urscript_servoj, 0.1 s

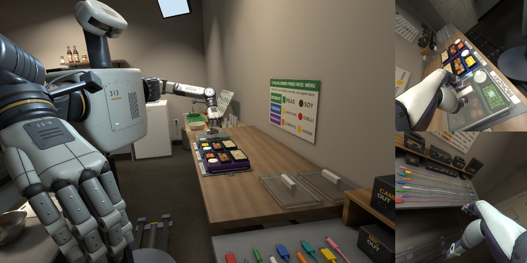R joints 61 97 -47 126 -104 71 -136, 440 -420 231, 0 0 -100, 98 -18 0, 96, tips 15 -12 123, 21 106 124, 4 106 125, -13 107 122, -28 104 102. L joints 89 119 -103 109 124 -68 -80, 264 503 80, -1 -1 -100, -52 85 -1, 11, tips 15 -33 124, 24 -59 125, 7 -59 125, -10 -43 56, -22 -41 51. Torso joints 687. Base. Camera 655 -561 400, -40 88 -27, 92 40 -7
servoj([1.0634, 1.6896, -0.8287, 2.2000, -1.8180, 1.2404, -2.3768]) # right
rq_move(0) # right
set_thumb([0.015, -0.012, 0.123]) # right
set_index([0.021, 0.106, 0.124]) # right
set_middle([0.004, 0.106, 0.125]) # right
set_ring([-0.013, 0.107, 0.122]) # right
set_little([-0.028, 0.104, 0.102]) # right
servoj([1.5560, 2.0825, -1.7891, 1.9065, 2.1630, -1.1813, -1.3942]) # left
rq_move(226) # left
set_thumb([0.015, -0.033, 0.124]) # left
set_index([0.024, -0.059, 0.125]) # left
set_middle([0.007, -0.059, 0.125]) # left
set_ring([-0.010, -0.043, 0.056]) # left
set_little([-0.022, -0.041, 0.051]) # left
set_torso([0.687])
set_base([0.000, 0.000, 0.0000])

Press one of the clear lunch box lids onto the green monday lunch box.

servoj([1.0632, 1.6899, -0.8291, 2.1997, -1.8178, 1.2395, -2.3772]) # right
servoj([1.5571, 2.0808, -1.8025, 1.9039, 2.1636, -1.1701, -1.4025]) # left
rq_move(255) # left
set_thumb([0.017, -0.049, 0.118]) # left
set_index([0.023, -0.050, 0.122]) # left
set_middle([0.006, -0.053, 0.122]) # left
set_ring([-0.010, -0.044, 0.056]) # left
set_little([-0.021, -0.041, 0.051]) # left
